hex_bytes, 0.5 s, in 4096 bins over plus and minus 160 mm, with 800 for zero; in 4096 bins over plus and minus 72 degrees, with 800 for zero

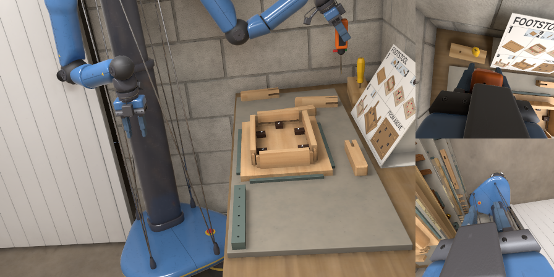R -315 586 1287, 0 100 0, -100 0 7, 40. L 465 451 1643, 49 87 -6, -13 0 -99, 46. Base. Camera 753, -6 44 89, 99 13 0

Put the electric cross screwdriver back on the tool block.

800800800800800800933A432FDAF17DE8088329CC800800800
